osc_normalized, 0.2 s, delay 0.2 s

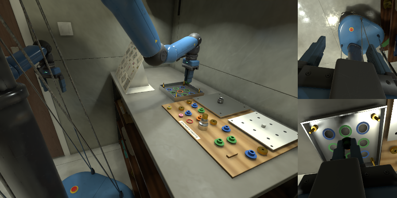R 578 -437 81, -1 0 -100, -75 -66 0, 17. L 243 260 46, 0 0 -100, 25 -97 0, 94. Base. Camera -293 -485 377, 84 29 -46, 33 -94 1

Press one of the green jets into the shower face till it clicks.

[0.000, 0.000, 0.000, 0.000, 0.000, 0.000, 1.00, 0.000, 0.000, 0.000, 0.000, 0.000, 0.000, -1.00, 0.000, 0.000, 0.000]
